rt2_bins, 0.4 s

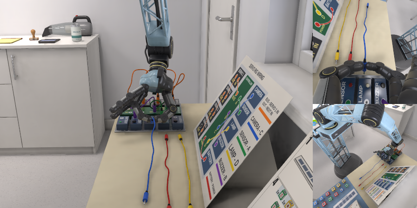R 644 91 52, -32 -57 -76, -93 32 16, 2, tips 0 -14 156, 30 126 156, 0 11 159, -30 125 156. Base. Camera 339 -862 463, 30 89 -33, 95 -33 -2

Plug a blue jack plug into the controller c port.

0 132 139 120 133 124 126 255 128 128 128 128 128 128 128 128 128 128 128 128 128 128 128
